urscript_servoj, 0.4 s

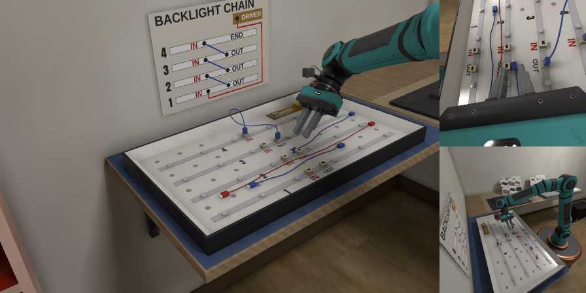R joints 45 15 98 40 93 53, 614 -358 69, 20 71 -68, 96 -27 0, 21. Camera 276 534 554, 49 -72 -48, -84 -53 -7
servoj([0.7914, 0.2666, 1.7129, 0.6901, 1.6310, 0.9175])
rq_move(207)

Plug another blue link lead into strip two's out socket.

servoj([0.7919, 0.2690, 1.7185, 0.6880, 1.6264, 0.9130])
